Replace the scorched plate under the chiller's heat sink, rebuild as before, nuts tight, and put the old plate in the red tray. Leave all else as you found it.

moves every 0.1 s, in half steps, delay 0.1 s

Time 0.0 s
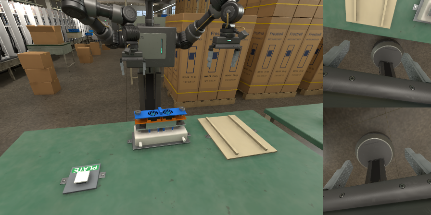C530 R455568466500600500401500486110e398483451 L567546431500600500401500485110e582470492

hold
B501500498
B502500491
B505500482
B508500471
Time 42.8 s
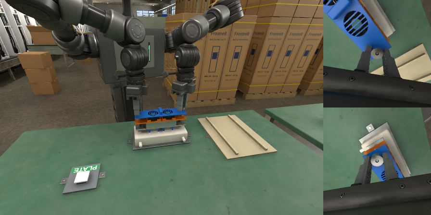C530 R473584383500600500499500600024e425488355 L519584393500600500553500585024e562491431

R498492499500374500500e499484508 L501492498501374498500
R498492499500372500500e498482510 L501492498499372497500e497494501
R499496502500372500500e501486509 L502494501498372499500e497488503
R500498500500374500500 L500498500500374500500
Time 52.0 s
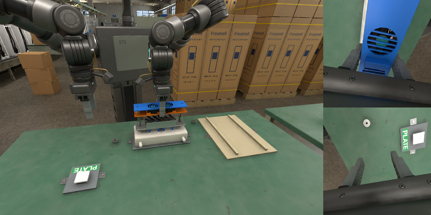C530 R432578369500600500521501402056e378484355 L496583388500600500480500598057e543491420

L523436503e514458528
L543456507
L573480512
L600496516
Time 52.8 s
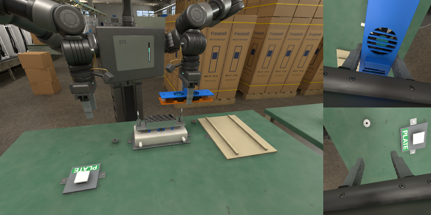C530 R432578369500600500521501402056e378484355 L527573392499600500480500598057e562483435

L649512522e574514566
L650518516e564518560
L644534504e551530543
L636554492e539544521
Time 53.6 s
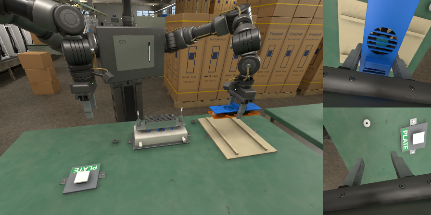C530 R432577369500600500521500402056e378483355 L580591392499600500479499598057e584496450

L544606477e504592471
L521592487e500578478
L505568493e499552487
L497546497
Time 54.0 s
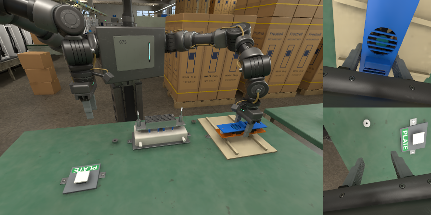C530 R432578369500600500521500402056e378484355 L589611388500600500479500598057e585514444

L498530499
L496522500
L498512499
L498504499500500500517
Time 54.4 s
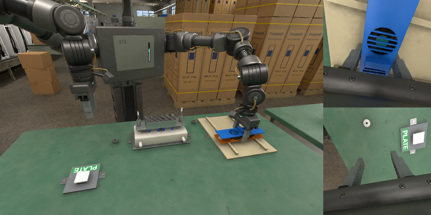C530 R432577369500600500521500402056e378484355 L588617388500600500479500598057e585519443

hold
hold
hold
hold
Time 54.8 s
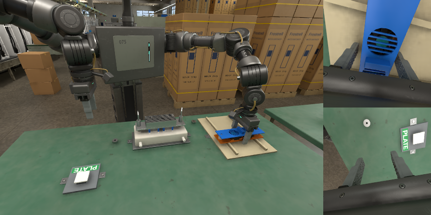C530 R432578369500600500521500402056e378484355 L588618388500600500479500598074e584520443

hold
hold
L500482500
L500460500
L500424500
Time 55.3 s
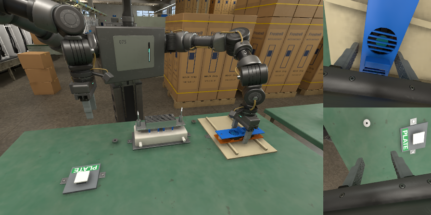C530 R432578369500600500521500402056e378484355 L588616388500600500479500598074e585519443

L493396501
L472382504
L444388504e490426513
L410408507e484434506
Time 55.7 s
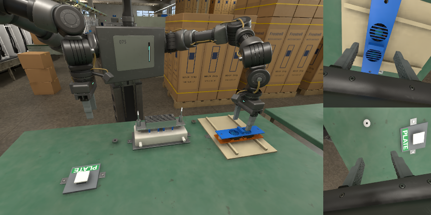C530 R432577369500600500521500402056e378484355 L585596388500600500479501598074e585508446

L381428508e475436498
L363444511e466440488
L356452511e459448478
L353460507e455464468
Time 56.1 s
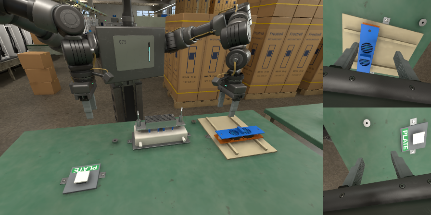C530 R432577369500600500521501402056e378484355 L562582390501600499479501598074e581495446

L352468505e441462460
L351480498e427460452
L350490495e418470443
L347498492e414490435
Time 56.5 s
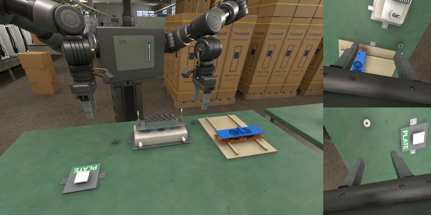C530 R432577369500600500521500402056e378484355 L534576390501600500479501598074e570487439

L352504491e412500437
L365512491
L382526491499500502494
L416554493
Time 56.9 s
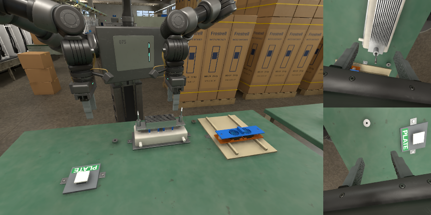C530 R432578369500600500521500402056e378484355 L506578389501600500479500598074e552486427

L448580495
L478588500
L494578499
L500562500e495540485
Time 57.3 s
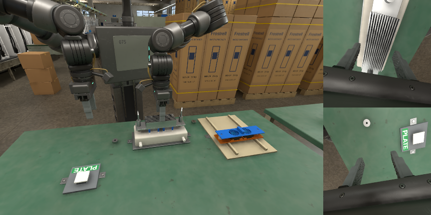C530 R432578369500600500521500402056e378484355 L496592388500600500479500598068e543496418

L500544500
L499522502
L502508501500500500460
L502500501500500500460
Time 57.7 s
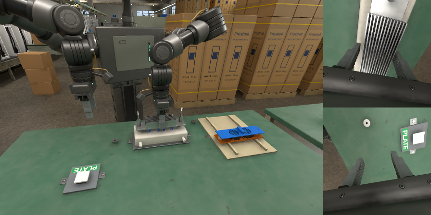C530 R432577369500600500521500402056e378484355 L496600388500600500479500598068e543502416

L502500501500500500460
L500498500500500500460
L500498500500500500490
L500498500500500500490
L500498500500502500490
hold
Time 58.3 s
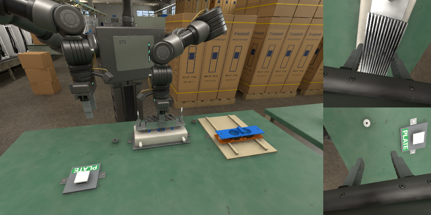C530 R432577369500600500521500402056e378484355 L496600388500600500479500598054e543502416

hold
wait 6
L501480503
L501460503
L500434500
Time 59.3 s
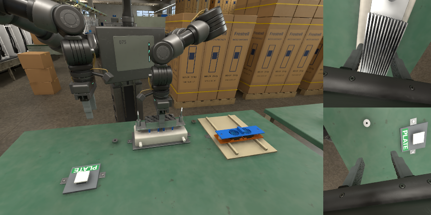C530 R432578369500600500521500402056e378484355 L496599388500600500479500598054e543502416

L500416500
L500406500
R502500501 L499406502
R514500504 L504412502e496438529
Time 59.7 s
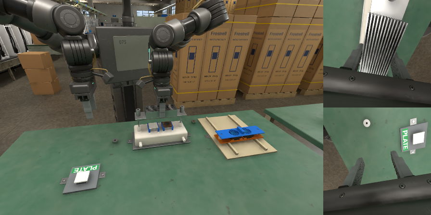C530 R432577369500600500521501402056e378484355 L497585388500600500479500598054e544492420

R531500509 L514420504e504442532
R559500519 L539442510e526460535
R584500527 L568468520e552480537
R610502533 L603492528e579492549
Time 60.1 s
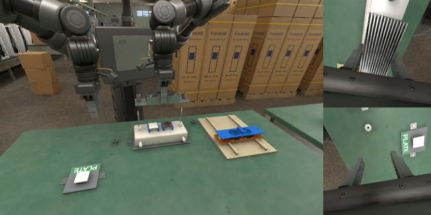C530 R438578370500600501521500402056e384482354 L499570388500600500480500598054e545481426

R624500535 L629502535e592500559
R630502538 L642504539e602504572
R627500539 L641504540e595506577
R627500539499500497500 L641504540e587508581
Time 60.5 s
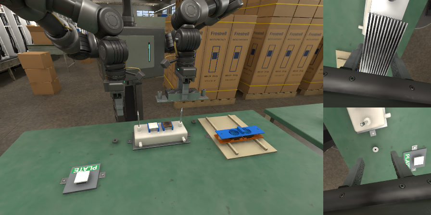C530 R461578377499600501521501402056e410480355 L522569395500600500480500598054e563481437

R623500539 L638504539e579512581
R613500535 L630504536e566512576
R600502530 L617504532e554510568
R573502522 L589500525e535508550
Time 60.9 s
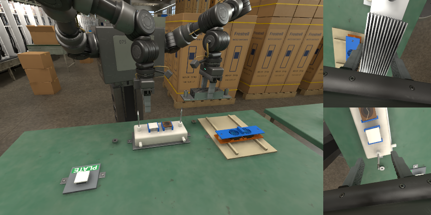C530 R485578384500600500521500402056e433481362 L549571402500600500480500598054e579484453

R546500515 L557498515e520504530
R521500507 L526498506
L506496501
hold
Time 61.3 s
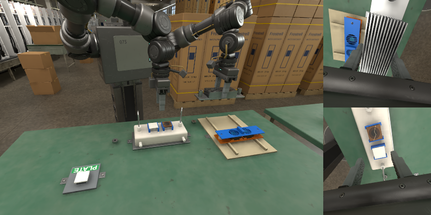C530 R496578388500600500521500402056e443482367 L563572406500600500480500598054e585485461

hold
hold
hold
hold
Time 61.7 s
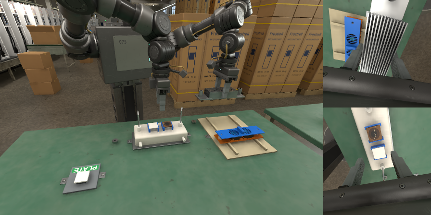C530 R496579388500600500521500402056e443483367 L563572406500600500479500598054e585485461

hold
L497498501
L497498501
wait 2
R507514503500500500496
R519532506
R533564510
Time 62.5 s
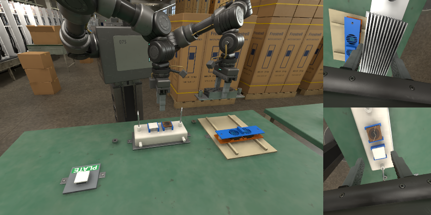C530 R497579388500600500521500402053e444483367 L563572406500600500480500598054e585485461

R540586508
R530592506
R516578504e534554501
R504558502
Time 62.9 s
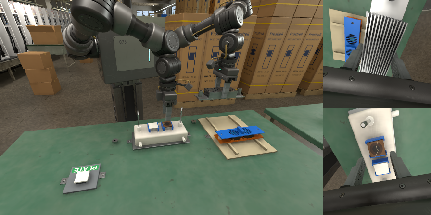C530 R503594389500600500521500402052e453495367 L563572406500600500479500598054e585485461

R500536500
R499520502
hold
hold
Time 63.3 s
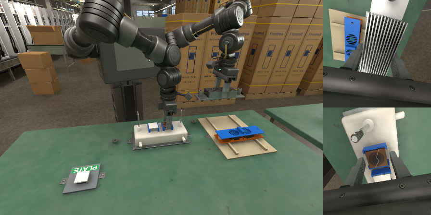C530 R504603389500600500521500402052e456501367 L563572406500600500480500598054e585485461

hold
R497498501500500500496
hold
hold
R500500500500500500496
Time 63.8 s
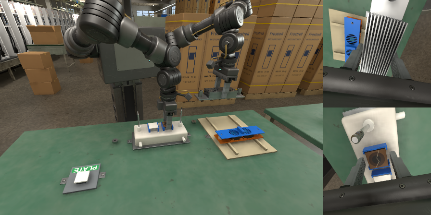C530 R504603390500600500521500402048e456501367 L563572406500600500480500598054e585485461

hold
R500500500500500500496
hold
R497498501500500500496
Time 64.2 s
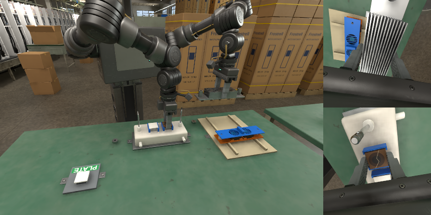C530 R504603389500600500521500402040e456501367 L563572406500600500479500598054e585485461

hold
R500498500500500500496
R500500500
R500500500500500500505
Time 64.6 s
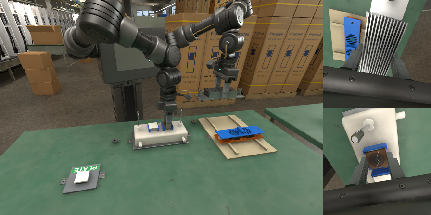C530 R504603389500600500521500402039e456501367 L563572406500600500480500598054e585485461

hold
hold
R497482501
R497460501
R500426500
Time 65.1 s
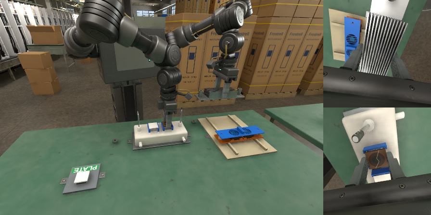C530 R504601389500600500521500402039e456500367 L563572406500600500480500598054e585485461

R500402500e474428515
R493392497500498500500
R481402490497496501500
R456432475496488500500
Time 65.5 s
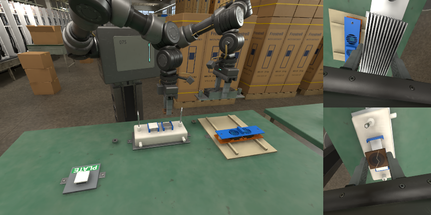C530 R503583389500600500522500402039e451488369 L563572406500600500479500598054e585485461

R434462457496482500500
R405486438496474500500e412472463
R386496426493468501500e396476458
R375500421491466501500e386480461
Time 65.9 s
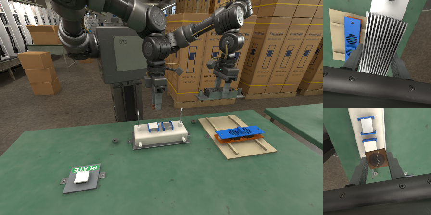C530 R489576380501600497535497406039e438480366 L563572406500600500480500598054e585485461

R375500421490466502500
R382500415490466502500
R385504408490464504500
R393510398490464504500e387510480
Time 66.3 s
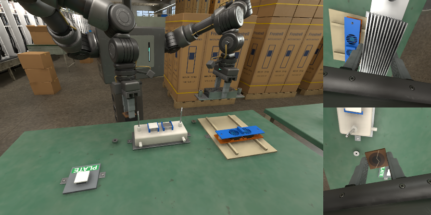C530 R465576363501600491556491418039e414477358 L563572406500600500480500598054e585485461

R401514391490464504500e394522483
R415516383488464503500e401544478
R422520376487464505500
R428524372489466506500
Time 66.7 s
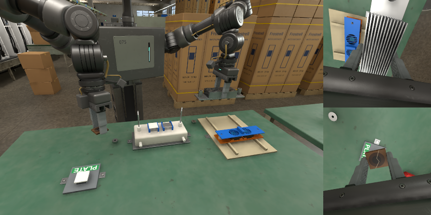C530 R447579342502599484575488435039e392482354 L563572406500600500479500598054e585485461

R433524367488466508500e439552485
R436524369488466508500e447554486
R436524369488464508500e454562485
R436524369488466508500
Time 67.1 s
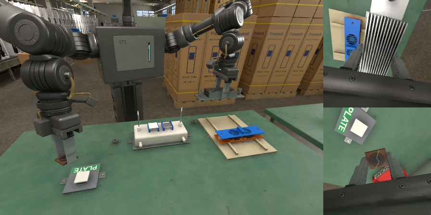C530 R434584316502598478588488454039e380493350 L563572406500600500479500598054e585485461

R435524366488466508500e474554489
R435524366488466508500e489546489
R439524368488466508500e499552487
R440530370487466510500
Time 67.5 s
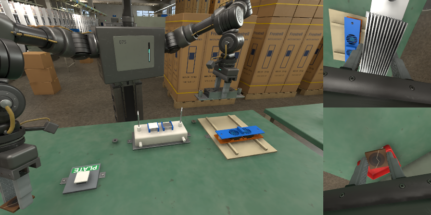C530 R420589291502596472597491477039e374503348 L563572406500600500480500598054e585485461

R446538382487466510500
R459556407490468509500e531558483
R473572436493470510500e530566485
R488570467494476508500e522552490
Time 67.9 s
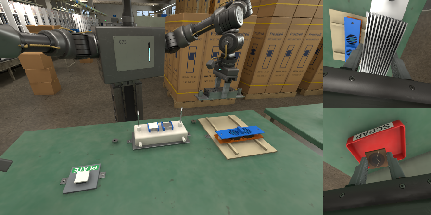C530 R410598270503594467600497499039e379512345 L563572406500600500480500598054e585485461

R497552486496484505500e516534494
R503528497
R504508502500498500500
R504500502
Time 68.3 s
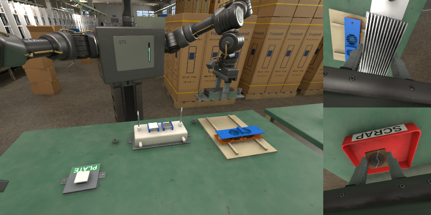C530 R409607267503594466600500509039e382520343 L563572406500600500480500598054e585485461

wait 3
R500498500
hold
R502498501
hold
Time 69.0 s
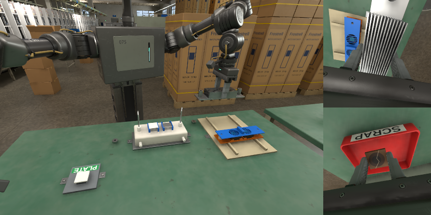C530 R409607267503594466600500509039e382521343 L563572406500600500480500598054e585485461

hold
hold
R499512502
R499528502
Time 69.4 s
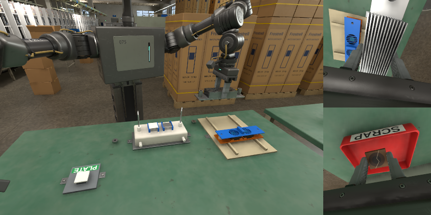C530 R409607267503594466600500509039e382521343 L563572406500600500479500598054e585485461

R498542499
R498546499
R500540500
R499528502
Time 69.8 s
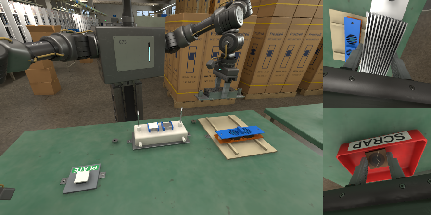C530 R409615267503594466600500509039e384525343 L563572406500600500480500598054e585485461

R501514503
R499506502500500500513
R500500500
R500498500
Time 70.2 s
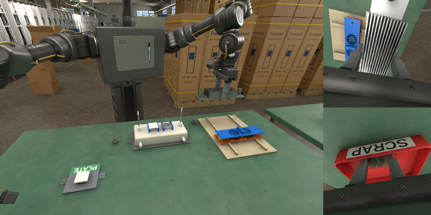C530 R409618267503594466600500509039e384528343 L563572406500600500479500598054e585485461

hold
hold
hold
hold
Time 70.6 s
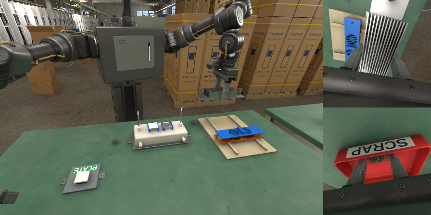C530 R409618267503594466600500509052e384528343 L563572406500600500479500598054e585485461

hold
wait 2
R500482500
R499460502
R500428504501502498500
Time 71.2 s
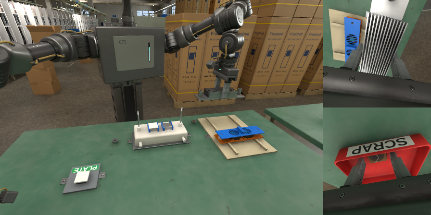C530 R409616267503594466600500509052e384527343 L563572406500600500480500598054e585485461

R502410512501506498506
R511416531505518493500
R520440556509534489500
R533476592518556484500
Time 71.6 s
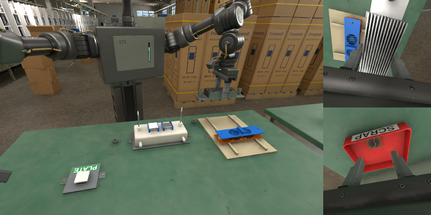C530 R411601271503595468600497501058e380518344 L563572406500600500479500598054e585485461

R541500617521574481500e474492506
R549516636525586482500e481502505
R550520643525592482500e488508502
R552522648526594485500e500500500
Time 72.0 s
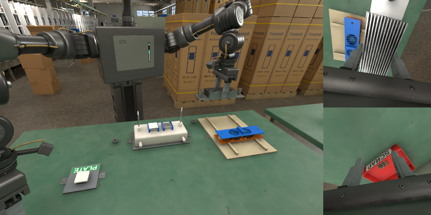C530 R419600293502598479587488452058e374515346 L563572406500600500479500598054e585485461

R553522646524594489500e512490498
R547520635523588492500e521492496
R541518617521576496500e526488496
R530514589516556498500e521494496
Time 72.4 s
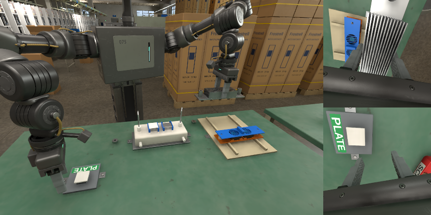C530 R429604320500600493543493410058e375514345 L563572406500600500479500598054e585485461

R521510559512538498500e519498497
R509506530506520501500
R503502512504508500500
hold
